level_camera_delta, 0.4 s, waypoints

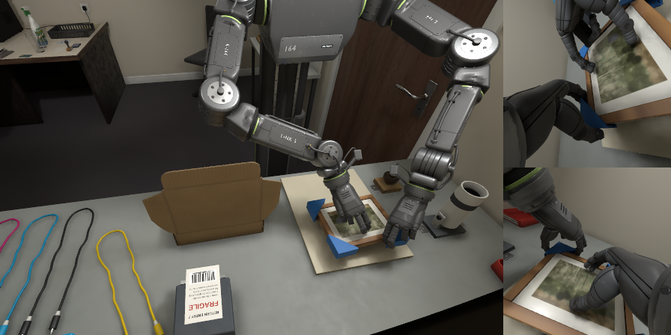R 289 559 403, 42 91 5, 19 -3 -98, 61, tips 13 2 105, 20 76 106, 6 76 105, -8 34 56, -18 33 50. L 380 575 357, 20 97 -16, 76 -5 65, 54, tips 13 -6 105, 20 -72 105, 5 -73 105, -8 -33 56, -17 -33 50. Base. Camera 650, 0 68 73, 100 0 0

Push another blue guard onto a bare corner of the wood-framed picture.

R500502500501500500501t500500500i500500500m498500500r500500500l500500499 L496500498500500500504t500503499i499495500m500498500r500500500l500500500 B501500500
